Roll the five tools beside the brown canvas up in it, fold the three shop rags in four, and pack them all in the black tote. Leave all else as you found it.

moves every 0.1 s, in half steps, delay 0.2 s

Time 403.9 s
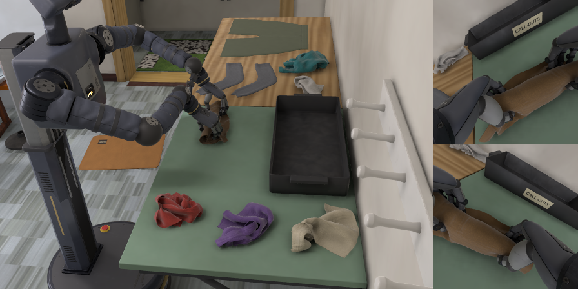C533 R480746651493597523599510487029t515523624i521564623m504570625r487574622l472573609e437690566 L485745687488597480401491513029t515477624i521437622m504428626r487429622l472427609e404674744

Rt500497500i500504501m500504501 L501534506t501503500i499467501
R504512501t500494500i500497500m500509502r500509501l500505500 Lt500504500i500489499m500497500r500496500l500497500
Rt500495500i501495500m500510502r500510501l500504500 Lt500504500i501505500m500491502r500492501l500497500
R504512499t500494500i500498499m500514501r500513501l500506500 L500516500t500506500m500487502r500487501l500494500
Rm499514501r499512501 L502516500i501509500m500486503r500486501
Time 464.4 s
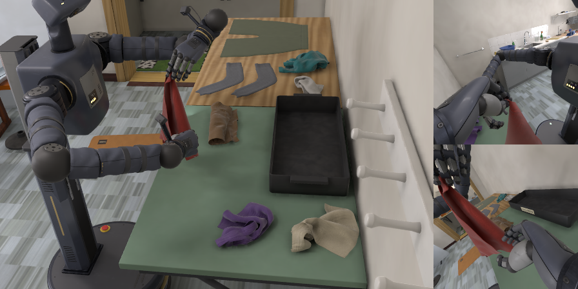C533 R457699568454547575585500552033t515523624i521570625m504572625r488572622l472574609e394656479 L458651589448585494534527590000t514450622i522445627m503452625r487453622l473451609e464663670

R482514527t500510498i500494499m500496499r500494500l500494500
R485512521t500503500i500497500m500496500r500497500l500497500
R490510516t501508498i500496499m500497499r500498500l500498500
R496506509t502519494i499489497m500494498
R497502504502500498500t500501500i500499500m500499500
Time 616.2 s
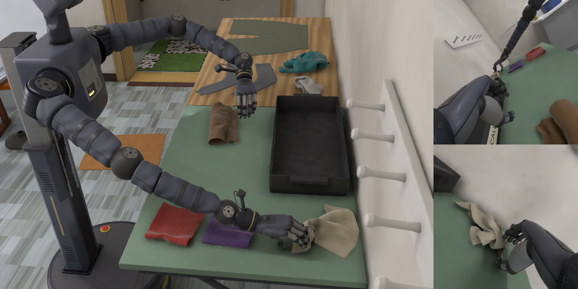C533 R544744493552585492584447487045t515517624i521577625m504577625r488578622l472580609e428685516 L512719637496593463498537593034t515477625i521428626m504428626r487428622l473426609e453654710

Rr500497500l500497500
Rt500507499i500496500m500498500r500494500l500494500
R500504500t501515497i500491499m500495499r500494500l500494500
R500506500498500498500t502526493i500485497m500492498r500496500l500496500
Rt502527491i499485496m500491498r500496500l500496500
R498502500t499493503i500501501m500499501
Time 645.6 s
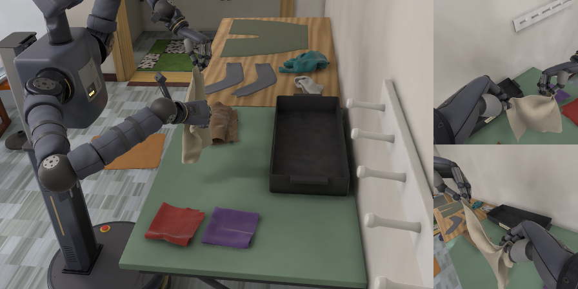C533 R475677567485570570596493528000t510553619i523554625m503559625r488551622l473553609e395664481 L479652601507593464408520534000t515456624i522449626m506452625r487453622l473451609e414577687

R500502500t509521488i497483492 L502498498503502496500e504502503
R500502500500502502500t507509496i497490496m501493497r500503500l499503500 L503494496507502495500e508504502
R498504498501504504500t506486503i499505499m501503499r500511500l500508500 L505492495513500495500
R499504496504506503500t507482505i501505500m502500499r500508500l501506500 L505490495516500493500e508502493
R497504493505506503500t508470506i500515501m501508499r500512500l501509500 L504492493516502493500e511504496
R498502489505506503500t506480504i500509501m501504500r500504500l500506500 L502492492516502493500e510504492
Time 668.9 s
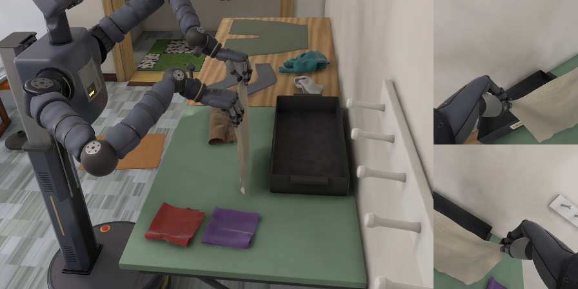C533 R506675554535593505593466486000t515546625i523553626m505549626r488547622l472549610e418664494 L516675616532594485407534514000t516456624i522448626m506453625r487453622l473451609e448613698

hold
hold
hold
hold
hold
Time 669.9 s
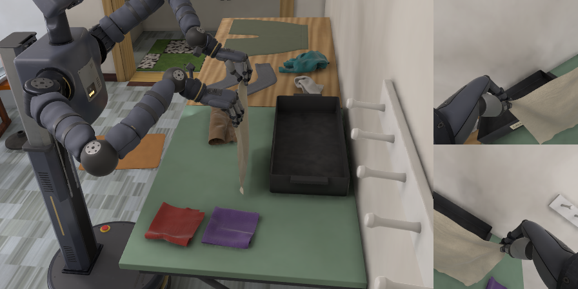C533 R506675554535593505593466486000t515546625i523553626m505549626r488547622l472549610e418664494 L516675616532594485407534514000t516456624i522448626m506453625r487453622l473451609e448613698

hold
hold
hold
hold
hold
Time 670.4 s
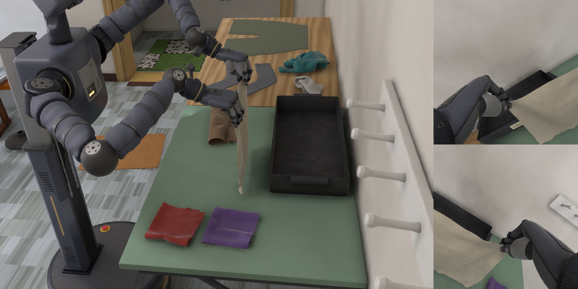C533 R506675554535593505593466486000t515546625i523553626m505549626r488547622l472549610e418664495 L516675616532594485407534514000t516456624i522448626m506453625r487453622l473451609e448613698

hold
R505514497 L506514501
R509528496 L510530500
R505542495499500504500 L508544500499498504500
R496550499500500508500 L498550502500498508500e512518492
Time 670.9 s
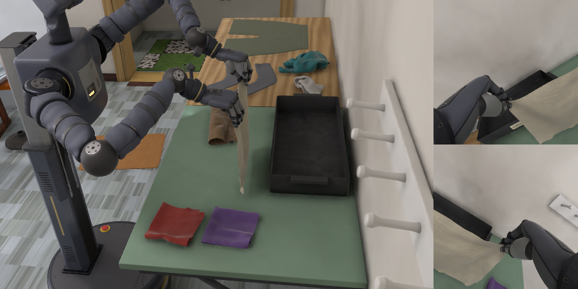C533 R507677554535593505593466486000t515546625i523553626m505549626r488547622l472549610e417665495 L516677616532594485407534514000t516456624i522448626m506453625r487453622l473451609e450615698

R485552501501502513500 L485550503502500511500e507512495
R474548505501500513500 L475548503501500513500
R466542505502500511500 L467544503499500512500e508524510
R462540506502500511500 L462540506500500510500e506532518
R460536508502500511500 L460534508502500509500e505528517
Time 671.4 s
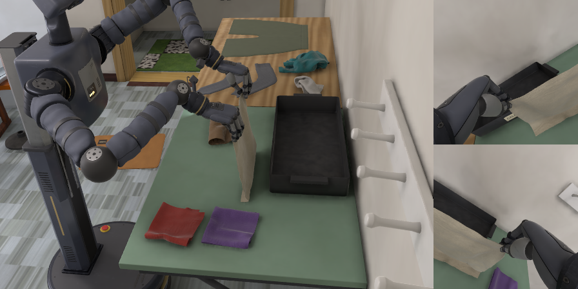C533 R504689554528596506595473486000t515546625i523553626m505549626r488547622l472549610e416669494 L514689616525596486405527514000t516456624i522448626m506452625r487453622l473451609e452618697

R456534507500500510500 L456534507502500509500e502516511
R452530506500500508500 L452532506500500508500e498506508
R450532506502500509500 L450532506502500511500e498506508
R452532506502500509500 L452530506502500511500e500510508
R453532509502500511500 L454532507502500509500e503514507
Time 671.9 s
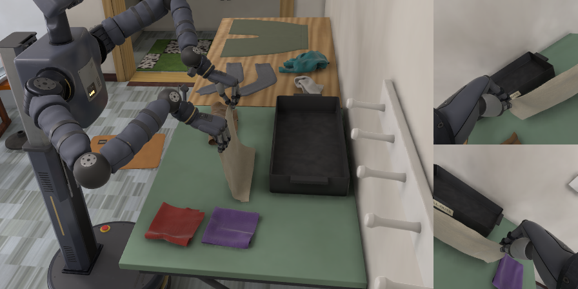C533 R491699556519598507597482485000t515546625i523553626m505549626r488547622l472549610e410673491 L501700618516598486403518514000t516456624i522448626m506452625r487453622l473451609e453624701

R455532509500500510500 L453534509502500509500e503514505
R454532507500500510500 L453532509500500510500e501510504
R454530507502500509500 L456532507500500510500e502508502
R454532507502500509500 L454532507502500509500
R454532507500500508500 L452530506502500509500
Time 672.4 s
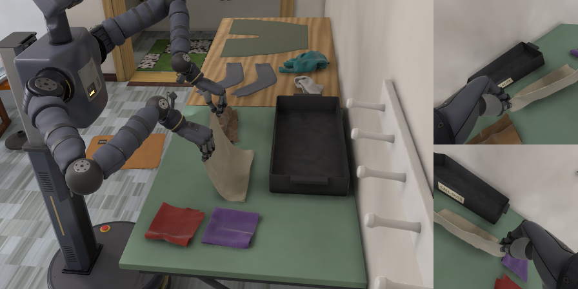C533 R478708558511599508598491485000t515546625i523553626m505549626r488547622l472549610e405675489 L488708620507599488401509514000t516456624i522448626m506452625r487453622l473451609e453628702

R454530507500500508500 L454530507500500508500
R458526507500500508500 L458528505501500506500
R462524506501500506500e487502493 L462526506501500506500
R470520506501500504500 L469520504501500504500
R477514503 L477514503e503504495
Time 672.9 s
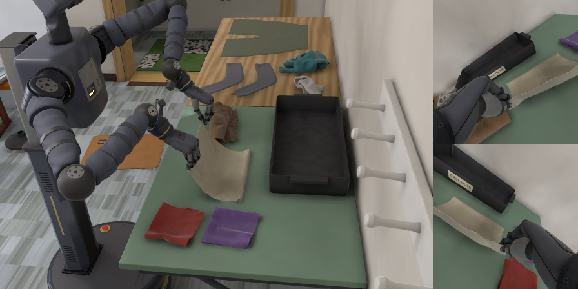C533 R467716559504599509599497484000t515546625i523553626m505549626r488547622l472549610e401677487 L477716622501599489401503515000t516455624i522448626m506452625r487453622l473451609e454631703

R487508501 L487508501502500502500
hold
hold
hold
hold
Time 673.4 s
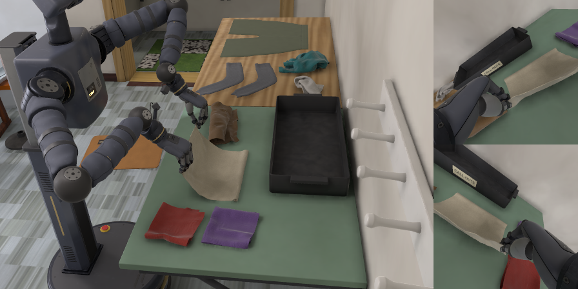C533 R462719560502599510599499484000t515546625i523553626m505549626r488547622l472549610e399678487 L471719622498599490401500515000t516455624i522448626m506452625r487453622l473451609e455633702

hold
R515498499501498504500 L515496499500500502500
R529496496501498506500 L529496496501500504500
R544496495502500509500 L544498495500500508500
R553500493502500511500 L552500495502500509500
R555502491502500511500 L555500493502500509500
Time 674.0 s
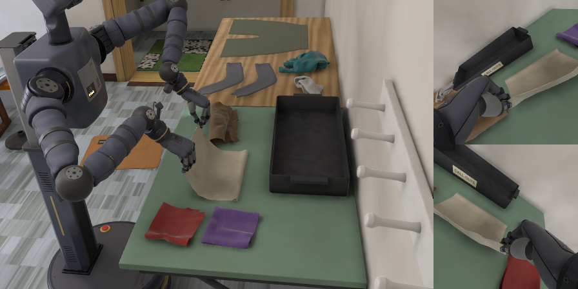C533 R465719560500599510599502485000t515546625i523553626m505549626r488547622l472549610e401677487 L474719622497599490401499515000t516455624i522448626m506452625r487453622l473451609e455632702

R553506491502500511500 L553504493502500511500e506512493
R553514493502500511500 L553512493500500510500e508520491
R553522493500500510500 L551522492500500510500e512520484
R551526492500500508500 L551526492502500511500e513516478
R547528491502500509500 L549528492502500511500e514518472
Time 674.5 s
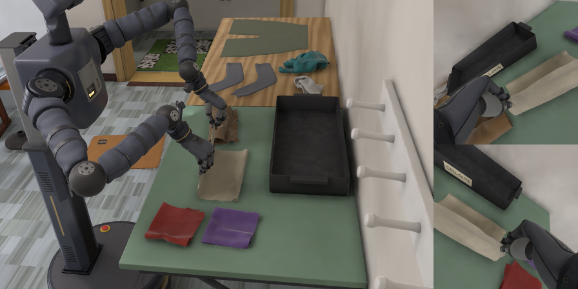C533 R480721558489599512598513485000t515546625i523553626m505549626r488547622l472549610e411678493 L490720620487599491402488515000t516455624i522447626m507452625r487453622l473451609e457635698

R544532493502500509500t505539478 L544530493502500509500e514520472
R544534493500500508500 L544532493500500508500t504464478e514524470
R542536495500500508500 L542536495500500508500e512524472
R540538494500500508500 L540538494500500508500
R536540493502500509500 L538540494502498509500
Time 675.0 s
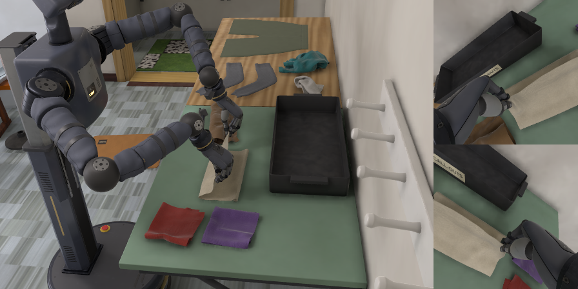C533 R491728556481597514597521486000t515547625i523553627m505549627r488547622l472549610e416679499 L501728618478597493403479515000t516455624i522447626m507451625r487453622l473451609e460639692

R534540495500500508500 L536540495503498507500
R529540496501500506500 L531538496501500506500
R527536498501500504500 L527536498501500504500
R519530496501502504500e514502519 L519530498501500504500
R515520497 L513522499
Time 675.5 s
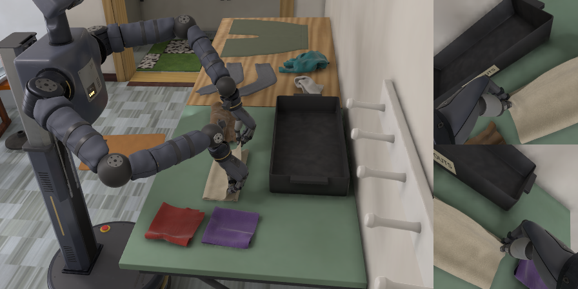C533 R501739555473595514595529487000t515547624i523553627m505549627r488547622l472549610e423682507 L511738617470595494405472514000t516455624i522447626m507451625r487453622l473451609e463648684

R506510499 L507512497
hold
R498500500
L500498502
hold
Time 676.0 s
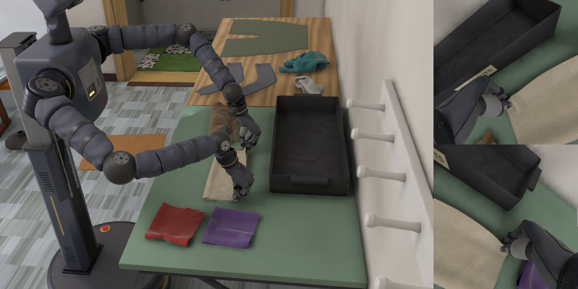C533 R504744554471595515594531486000t515547624i523553627m505549627r488547622l472549610e425683510 L514744616468595494406470514000t516455624i522447626m507451625r487453622l473451609e463653681

hold
R500500498 L500502500
R502500498t504531484i496478490m499490494r500501500l500501500 Lt503472485i497521490m498509495r500498500l499498500
R502500498t501507495i498493496m499502498r499508500l499506500 L500502500500500502500t500494496i499505497m498497499r500490500l499494500
R504500499t500498499i498497498r500504500l499505500 L502502500t499503500i499500499m499495500r500493500
R504498499t501486500i499509500m502510500r500510500l500513500 L504500499t499515501i499491499m500487500r501491500l500489500
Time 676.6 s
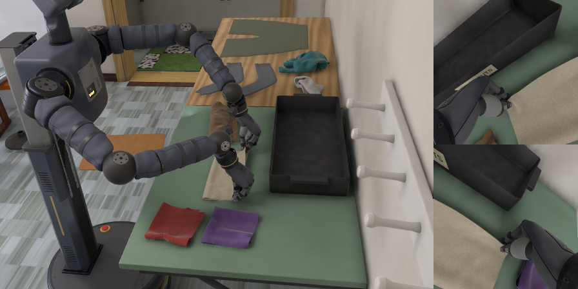C533 R504744554471595515594531486000t514547624i522554627m502550626r488549622l472551610e425683510 L514744616468595494406469514000t516454623i522446627m504451625r487450622l472449609e463654681

R506496499t502491501i499502499m501505500r500503500l501503500 L504498499t499510502i499498499m500493501r500497500l500495500
R506496499t501484499i499510498m501512499r500510500l501507500 L506496499t499515500i499491498m500488500r500492500l500491500
R508496500t500495500i500502499m500504500r500504500l501503500 L509494498t500504500i500497500m500496500r500495500l500495500
R513492499498498502500t500491500i500510500m499510500r500511500l500507500 L513492497t500508500i500491500m500491500r500489500l500489500
R515488499t500496501i500505501m499505501r500507500l500507500 L515490497t500503500i500496500m500497500r500494500l500494500
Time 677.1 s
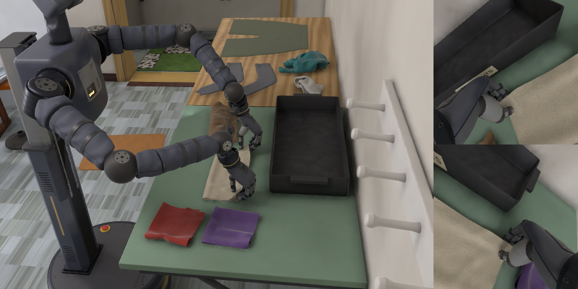C533 R506743553471595515594531486017t515530624i521562625m505562625r487561622l472562610e426683511 L516743616468595494406469514019t515470624i521437625m504436625r487439622l472436609e463654680

R516484499500500498500t500494500i500507500m500506500r500508500l500508500 L515486497t500505500i500495500m500495500r500493500l500494500
R515482497t500497500i500503500r500503500 L515482497500500498500r500497500
R513480497t500497500m500502500r500502500l500504499 L515478499t500503500
R511478498498500498500i500501500r500501500 L511478498i500499500m500499500r500499500l500498500
R510480500m500501500 L508480500498500498500i500499500m500499500l500499500
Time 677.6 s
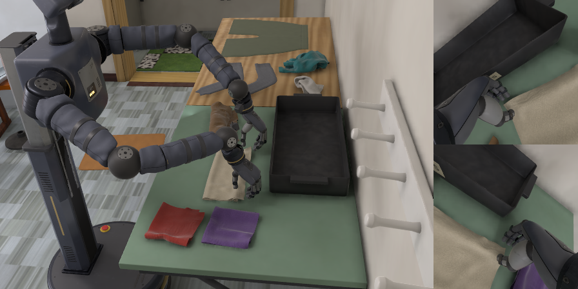C533 R510740553471595515594531486030t515525624i521569625m504569625r487570622l473571610e428681513 L519740615469595494406470514030t515475624i521431625m504431625r487430622l472428609e464654678

R508484500 L508484500e500486500
L504492501
R500498500
hold
hold
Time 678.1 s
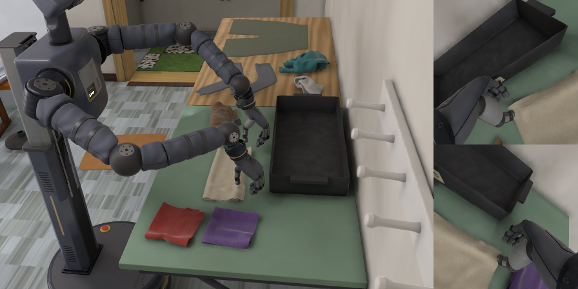C533 R512736553472595514594530486032t515523624i521570625m504570625r487571622l472573609e429679514 L521736615470595493405471514032t515476624i521430625m504430625r487429622l472427609e464651678

R494488507501492496500t500498500i500502500m500502500r500502500l500502500 L493486515501500496500t500503500i500498500m500498500r500498500l500498500
R488478516499484494500t500496500i500504500m500504500r500504500l500504500 L485470532499500494500t500504500i500496500m500496500r500496500l500496500
R483466523498478491500i500504500 L478456546496500491500t500506500i500494500m500495500r500494500l500494500
R480460528498474489500t500496500i500503500m500503500r500503500l500503500 L474448556494500489500t500503500i500497500m500497500r500497500l500497500
R480456528500470490500t500496500i500504500m500503500r500504500l500504500 L471444559495500487500t500506500i500494500m500494500r500494500l500494500
R482458529500470490500m500503500 L472446557497500487500t500503500i500497500m500497500r500497500l500497500e465454577
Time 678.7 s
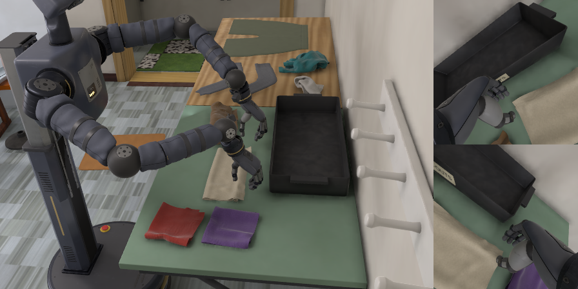C533 R510731556476596510597525498039t515520624i521574625m504574625r487574622l472576609e427678510 L518729622475596492404476515041t515481624i521425625m504425625r487424622l472422609e460643691

R482460525498472489500t500496500i500504500m500504500r500504500l500504500 L475452552498500489500t500507500i500494500m500494500r500494500l500494500
R483466523500476490500i500503500r500503500 L478456546498500491500t500503500i500497500m500497500r500497500l500498500
R486472518499480494500t500497500m500503500r500503500l500502500 L482466539497500493500t500505500i500495500m500495500r500495500l500496500
R491480514499486496500 L488474528497500495500
R496488507500492498500i500501500 L493486515498500498500
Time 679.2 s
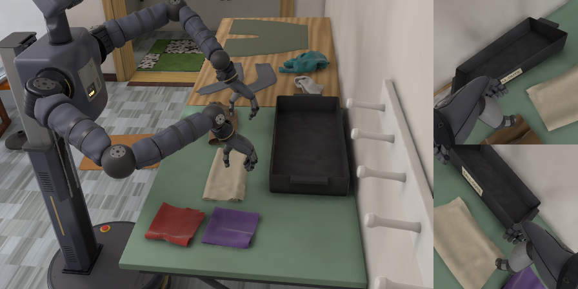C533 R505721562483598504597516521049t515515624i521579625m504579626r487579622l472582609e426676507 L512717635485598489402487515054t514487624i521419625m504419625r487418622l472416609e453636707

R500498502
hold
hold
hold
hold
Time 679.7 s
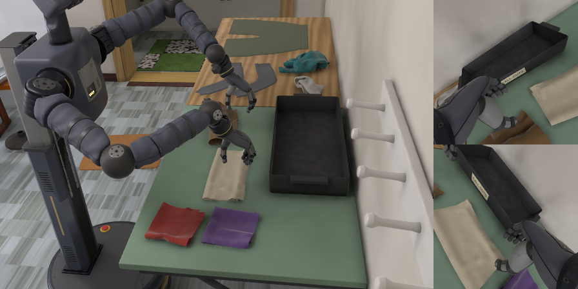C533 R504719564485599503595514528052t515513624i521580625m504580626r487581622l472582609e426675506 L510713639488598488402490515060t514490624i521416625m504416625r487415622l472413609e450635712

R496502511500490498500e500496498
R492506521501480496500
R488508528501472494500
R487512534501466494500 L500498500
R486516536501464494500
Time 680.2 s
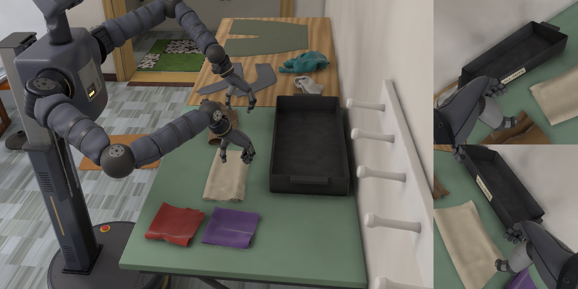C533 R504719566486599502593513534052t515513624i521580625m504580626r487581622l472582609e426675506 L510714639488598488402489515060t514490624i521416625m504416625r487415622l472413609e450635712

R487520534503464495500
R485522532503464495500
R486522530502464492500
R486524528502464492500
R488524526501464494500
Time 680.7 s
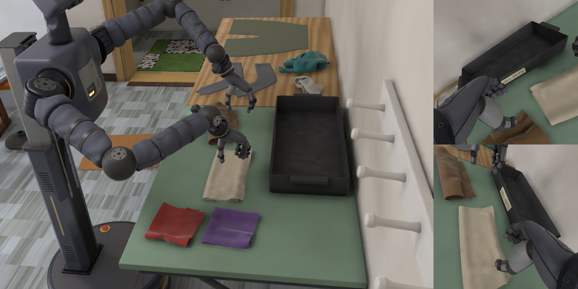C533 R500724575491600500577507563052t515513624i521580625m504580626r487581622l472582609e426679508 L510713639488598488402489515060t514490624i521416625m504416625r487415622l472413609e450635712

R488526526501464496500
R487528524503462496500
R487530524503462496500
R487534524501464496500
R490538518501464494500
